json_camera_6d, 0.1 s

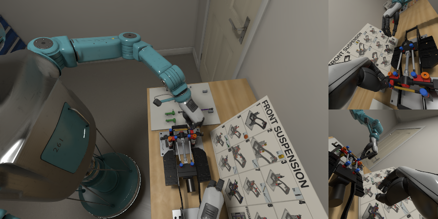R 158 254 526, 41 8 91, 28 -96 -4, 12, tips 15 33 124, 21 60 125, 4 60 125. L 112 68 673, 9 58 81, -75 -49 44, 0, tips 12 -42 124, 17 -51 125, 7 -44 68. Base. Camera 732, -6 -55 -83
{"right": {"position": [0.158, 0.254, 0.526], "rotation": [-0.866, -0.274, 0.417, 0.283, -0.958, -0.041], "gripper": 0.012, "thumb": [0.015, 0.033, 0.124], "index": [0.021, 0.060, 0.125], "middle": [0.004, 0.060, 0.125]}, "left": {"position": [0.112, 0.068, 0.673], "rotation": [-0.654, 0.644, -0.396, -0.751, -0.494, 0.437], "gripper": 0.000, "thumb": [0.012, -0.042, 0.124], "index": [0.017, -0.051, 0.125], "middle": [0.007, -0.044, 0.068]}, "base": [0.000, 0.000, 0.000]}

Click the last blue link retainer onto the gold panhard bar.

{"right": {"position": [0.159, 0.254, 0.526], "rotation": [-0.867, -0.275, 0.416, 0.284, -0.958, -0.041], "gripper": 0.012, "thumb": [0.015, 0.033, 0.124], "index": [0.022, 0.060, 0.125], "middle": [0.004, 0.060, 0.125]}, "left": {"position": [0.113, 0.072, 0.680], "rotation": [-0.654, 0.644, -0.397, -0.752, -0.497, 0.433], "gripper": 0.000, "thumb": [0.016, -0.057, 0.119], "index": [0.020, -0.037, 0.120], "middle": [0.007, -0.044, 0.065]}, "base": [0.000, 0.000, 0.000]}
